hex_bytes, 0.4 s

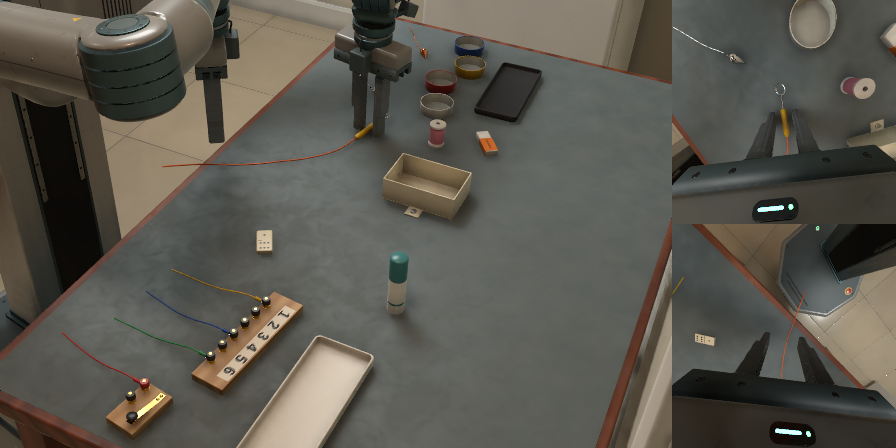R -182 780 1199, 0 100 0, -16 0 99, 52. L 71 859 1326, 0 100 0, 79 0 -61, 30. Camera 1653, 1 63 77, 100 -1 0

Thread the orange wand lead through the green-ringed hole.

7E186DA047F17F992FA0F7FE80969E7EE80180EC45
